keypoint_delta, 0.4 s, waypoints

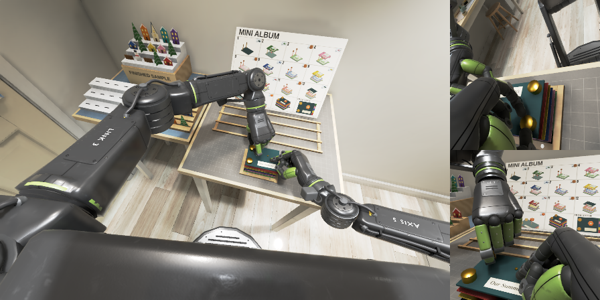R 161 484 273, -61 66 44, 25 -37 90, 0, tips 21 44 80, 17 51 125, 6 44 74, -10 40 66, -22 39 60. L 100 490 332, 1 100 0, -33 0 94, 6, tips 17 -34 106, 20 -64 108, 7 -45 64, -10 -41 57, -22 -41 52. Base. Head 5 57. Camera 548, 0 83 55, 100 0 0

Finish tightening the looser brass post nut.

R500502501501501500501501500t500500500i499505501m500500500r500500500l500500500 L499503501497499506501500494t502504500i497494500m500500501r500500501l500500501
